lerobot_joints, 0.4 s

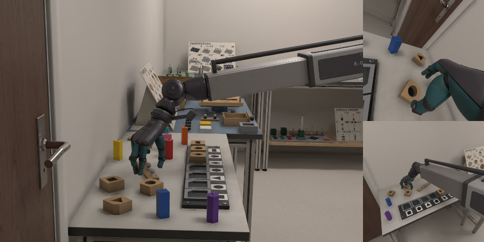R joints 3 80 275 30 -55 -55, 867 51 78, 0 -1 -100, 76 65 0, 70, tips 15 5 122, 24 90 123, 7 90 123, -8 31 78, -18 32 70. Torso joints 693. Base. Camera 933 1362 504, -12 -97 -22, -99 12 2
{"j1.pos": 2.5, "j2.pos": 79.7, "j3.pos": 274.9, "j4.pos": 29.9, "j5.pos": -54.6, "j6.pos": -55.3, "grip.pos": 75, "thumb_x.pos": 15.1, "thumb_y.pos": 4.9, "thumb_z.pos": 122.3, "index_x.pos": 24.1, "index_y.pos": 89.9, "index_z.pos": 122.7, "middle_x.pos": 6.5, "middle_y.pos": 89.9, "middle_z.pos": 123.2, "ring_x.pos": -8.3, "ring_y.pos": 31.5, "ring_z.pos": 78.2, "little_x.pos": -18.1, "little_y.pos": 32.2, "little_z.pos": 70.5, "t1.pos": 692.9, "forward.pos": 0.0, "left.pos": 0.0, "turn_left.pos": 0.0}

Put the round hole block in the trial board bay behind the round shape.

{"j1.pos": 2.5, "j2.pos": 76.8, "j3.pos": 281.0, "j4.pos": 31.0, "j5.pos": -52.1, "j6.pos": -57.2, "grip.pos": 71, "thumb_x.pos": 15.1, "thumb_y.pos": 8.4, "thumb_z.pos": 122.3, "index_x.pos": 24.0, "index_y.pos": 87.4, "index_z.pos": 123.3, "middle_x.pos": 6.5, "middle_y.pos": 86.9, "middle_z.pos": 123.2, "ring_x.pos": -8.3, "ring_y.pos": 31.4, "ring_z.pos": 77.6, "little_x.pos": -17.4, "little_y.pos": 32.6, "little_z.pos": 70.8, "t1.pos": 692.9, "forward.pos": 0.0, "left.pos": 0.0, "turn_left.pos": 0.0}
